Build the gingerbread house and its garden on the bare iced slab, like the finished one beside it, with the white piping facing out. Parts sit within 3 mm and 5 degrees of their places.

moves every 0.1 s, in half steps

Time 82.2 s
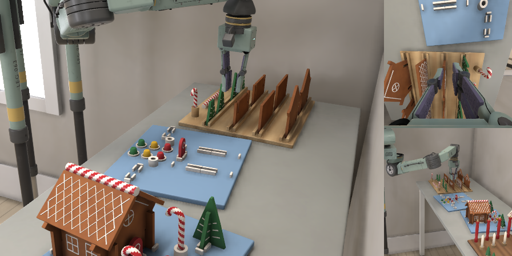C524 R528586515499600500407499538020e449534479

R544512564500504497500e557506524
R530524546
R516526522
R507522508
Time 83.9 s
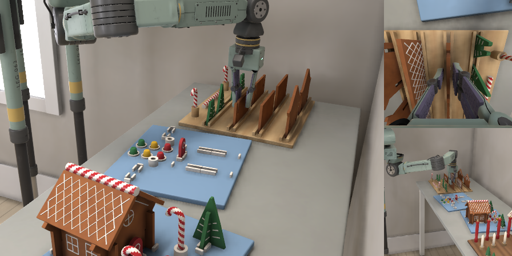C524 R537602528500600500408500540020e460540482

R500508500
hold
hold
R500500500500500500488
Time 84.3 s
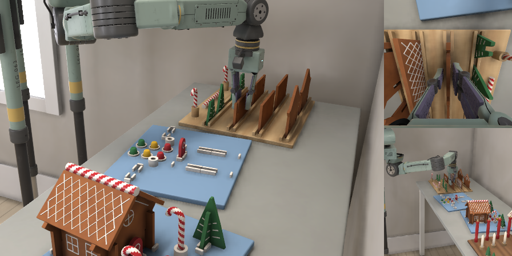C524 R537603528500600500408500540020e460541482

hold
hold
hold
hold
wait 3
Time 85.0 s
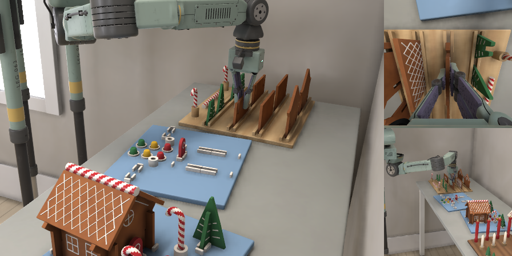C524 R537603528500600500408500540007e460541482

R500484500
R500468500
R500450500
R500440497500498500500
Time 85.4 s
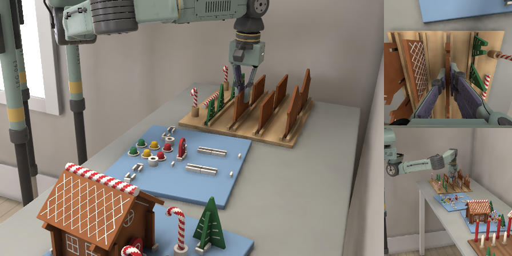C524 R537597528500600500408500540007e459538483

R492438484502494501500
R487442465502484501500
R478458437500466500500
R467474416499448502500e451516472
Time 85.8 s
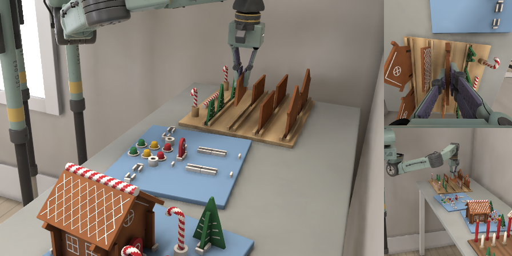C524 R534585520500600500404500526007e453534481

R464490406500440503500e448526470
R464500403500436503500
R464502403502434501500
R462500402502432501500e445498486
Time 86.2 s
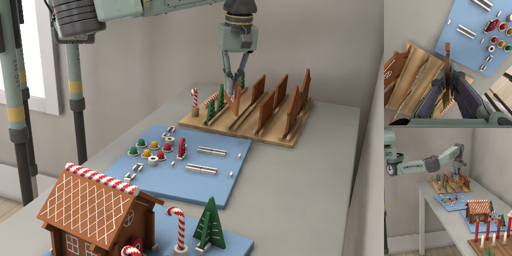C524 R526583499499600501402499479007e441539475

R464502403500432503500e449492491
R464502403500432503500
R463504401502432501500e456504491
R464506403502434501500e462490496
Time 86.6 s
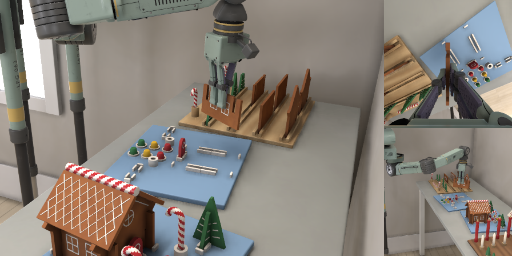C524 R518584477497600501425499433007e431539473

R464514406502434501500
R467524411502436501500
R472540428502450501500
R477550444500466500500
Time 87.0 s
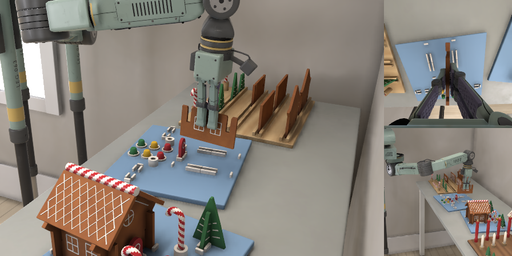C524 R510589458495600502462500408007e425543472

R487546467500480500500
R497534488
R501520498
R502512501
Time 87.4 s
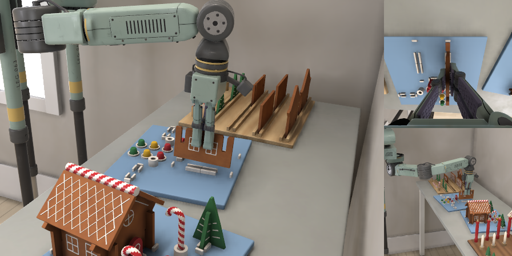C524 R509597454495600501470500404007e423547471

R500508500
hold
hold
R500500500
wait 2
R500502500
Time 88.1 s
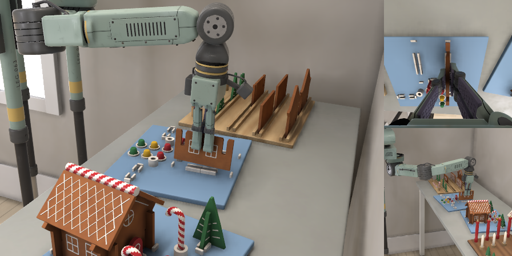C524 R509599454495600501470500405007e423547471

R500506500503498500500
R498508499
R498508499
R500508500
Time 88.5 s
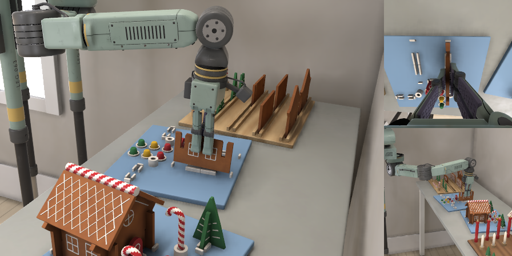C524 R508600454495600502471501404007e423548470

R503508500
R503508500501500498500
R502508501
R499506502500500497500
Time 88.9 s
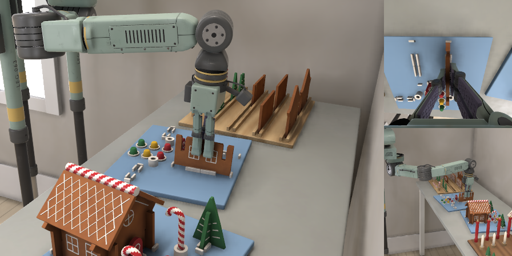C524 R509602454496600503471502404007e423550470

R497506500498500493500
R494504501496500492500
hold
hold
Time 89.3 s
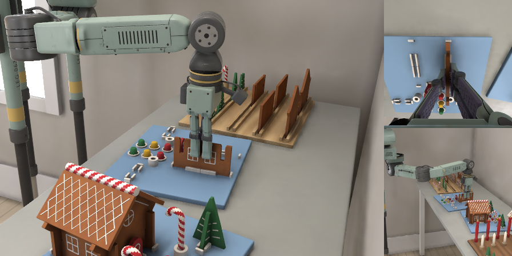C524 R508603454500600501471501404007e419550470

hold
R500500500500500500508
hold
hold
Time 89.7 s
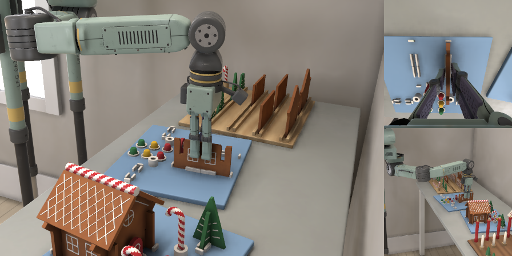C524 R508603454500600501471501404013e419550470

hold
hold
hold
hold
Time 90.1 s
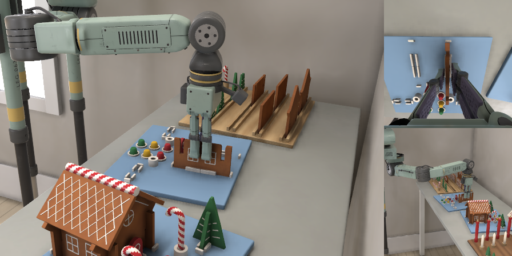C524 R508603454500600501471501404015e419550470

hold
hold
hold
hold
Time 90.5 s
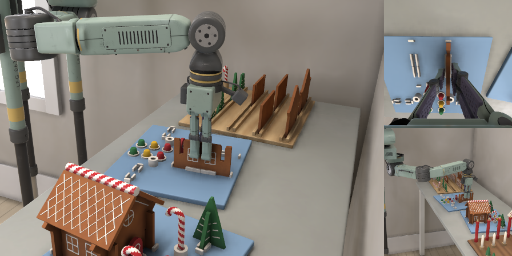C524 R508603454500600501471501404015e419550470

R500484500
R500466500500500500505
R502448501
R504438508
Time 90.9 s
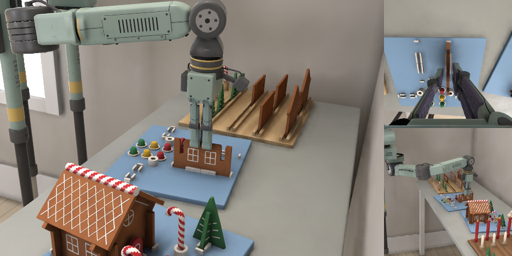C524 R508594454500600501471501404020e420547471

R513440533500494500500
R525452560500486500500
R533468581500476500500
R539482596500468500500
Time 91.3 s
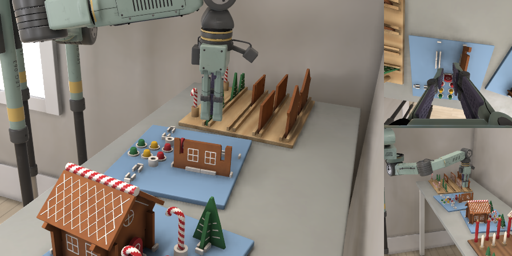C524 R514585469501600501484501401020e424541472

R540492599500462500500
R542496603500458500500
R542498603500460500500
R541498600503460500500
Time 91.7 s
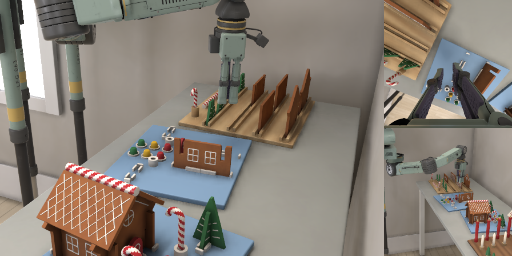C524 R523584491500600500515500401020e435540474

R540498599503460500500
R540498602500460500500
R542498603500460500500
R540498599501460498500e569506526
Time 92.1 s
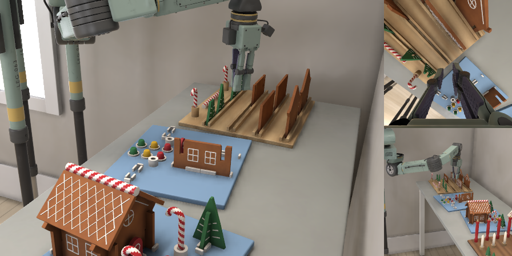C524 R532583514500600500545501411020e449539478

R540498599501460498500
R540498599500460500500
R540498602500460500500
R540498602500460500500
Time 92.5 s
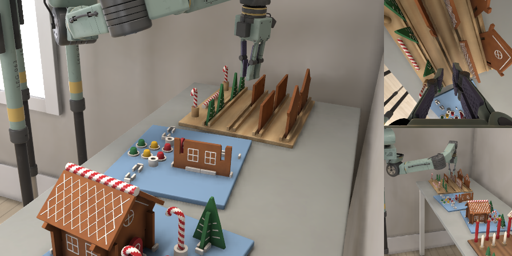C524 R540583533500600500567500426020e465539486

R541498600501460498500
R541498597500460497500
R540504602500462497500
R538512598500468500500
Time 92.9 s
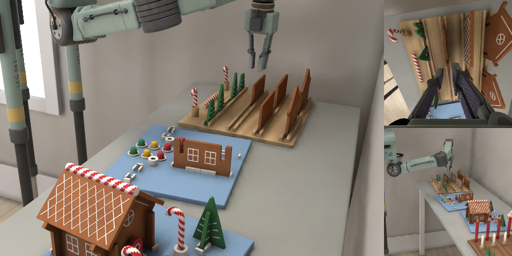C524 R549583556500600500586500450020e481539499

R531528577500478500500
R523538556501488498500
R511536529
R504526508
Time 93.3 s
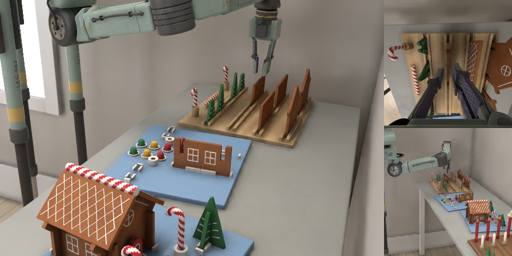C524 R555590569500600500592500460020e489542508

R500516500
R498510499500500500500
hold
R501502498
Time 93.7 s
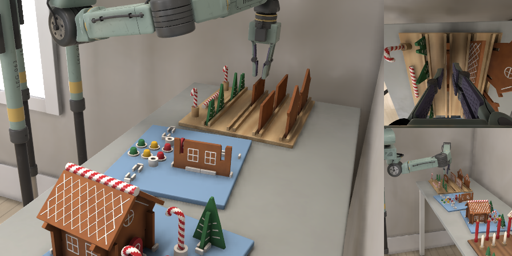C524 R555593569500600500592500460020e489543507

hold
R500500500
R500502500
R500512500
R500524500
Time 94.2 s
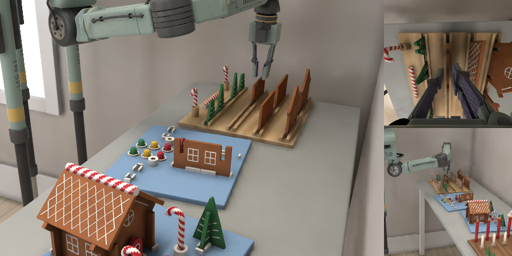C524 R555594569500600500592500460020e489544507

R500534500
R500538500
R500532500
R500522500
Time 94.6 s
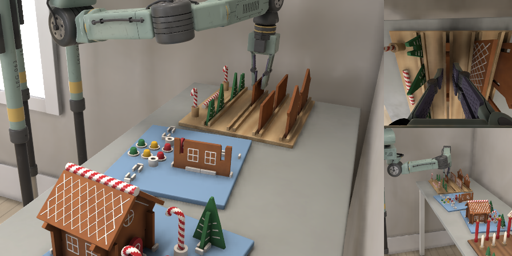C524 R555601569500600500592500460020e490547506

R500512500
R501506498
R501502498
R500502500
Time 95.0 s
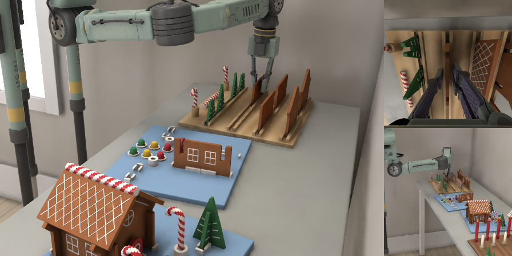C524 R555603569500600500592500460020e490548506

R500500500500500500488
R500500500
hold
hold
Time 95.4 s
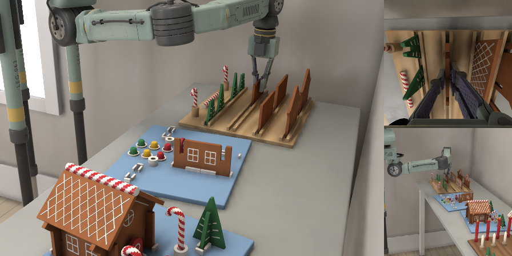C524 R555603569500600500592500460011e490548506

hold
hold
R500484500
R500468500
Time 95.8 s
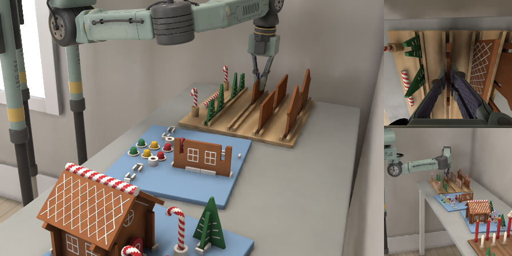C524 R555601568500600500592500460007e490548506

R500450500
R498440499
R494432485500504500500e489474494
R486432466500512500500
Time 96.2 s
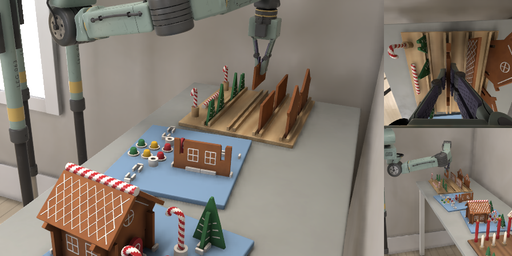C524 R554587566500600500590500457007e488542507

R474448439498524499500
R464466419498534499500
R461482409501540498500
R460494405501544498500
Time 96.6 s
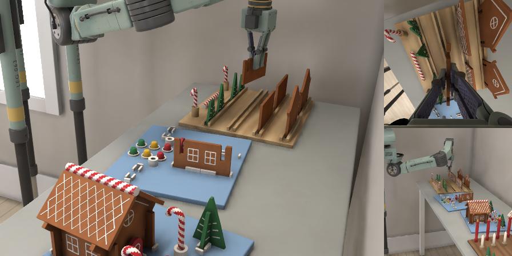C524 R546581548502600500576498435007e477537496

R460500405500544500500
R460504405500544500500
R460506405500544500500
R458506404500546500500
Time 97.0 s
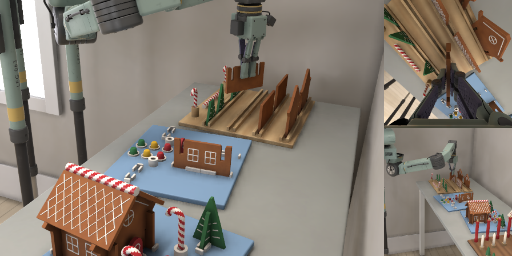C524 R537582527503600499550498413007e461537484

R460504405500544500500
R460504405500544500500
R461504407501544498500e431510472
R460504405501546498500
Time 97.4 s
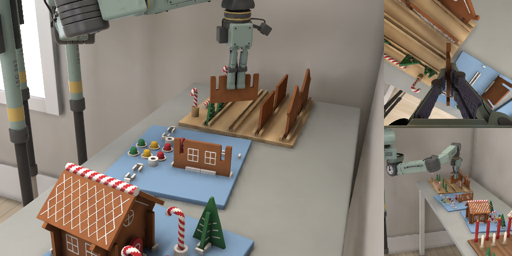C524 R528583506504600499517499401007e444538476

R460506405501544498500
R460510405500544500500
R461518407500544500500
R463528413501540498500
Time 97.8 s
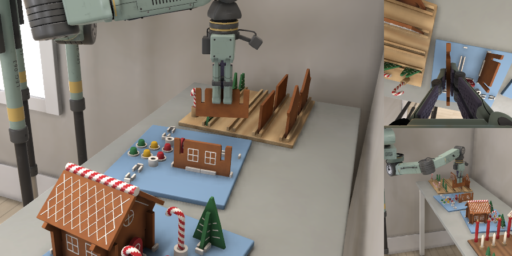C524 R519586486504600499483500401007e430540473

R468542427501530498500
R478550447500518500500
R489546471499510502500
R496534489
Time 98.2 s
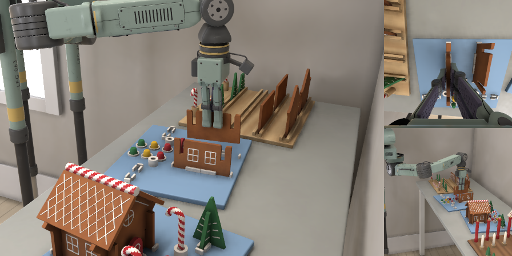C524 R514596476504600499470500404007e422545471

R498522499
R499512502
R502506501
R500504500
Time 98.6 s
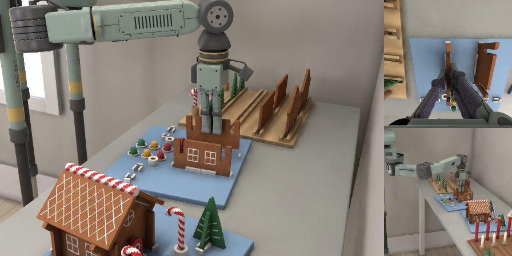C524 R514598476504600499471500404007e422546471

hold
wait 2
R502502501
R502506501496500502500
R502508501
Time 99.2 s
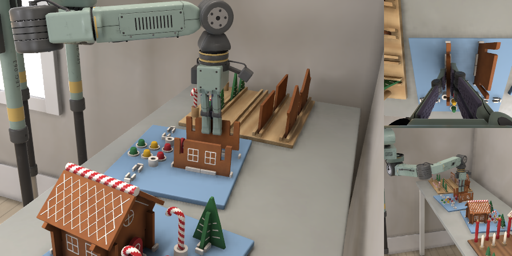C524 R514599476504600498471499404007e422546471

R502508501497500500500
R500508500
R497508500
R497508500
